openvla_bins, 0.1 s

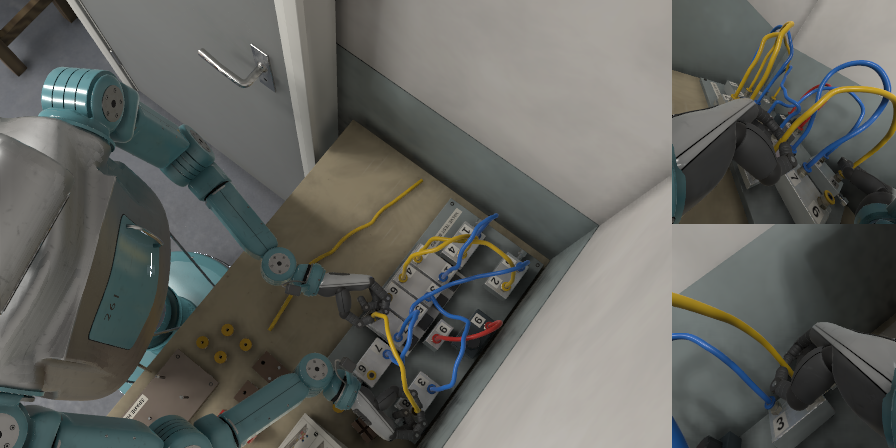R 167 345 1273, 96 -15 25, 21 94 -26, 0, tips 19 37 104, 19 53 105, 7 45 63. L 81 191 1316, 53 85 -2, -84 52 -12, 0, tips 19 -38 103, 19 -54 105, 7 -45 63. Base. Camera 1406, -1 -26 -97

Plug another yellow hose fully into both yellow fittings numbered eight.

128 128 128 128 128 128 0 128 128 128 128 128 128 128 128 128 128 128 128 128 128 128 0 128 128 128 128 128 128 128 128 128 128 128 128
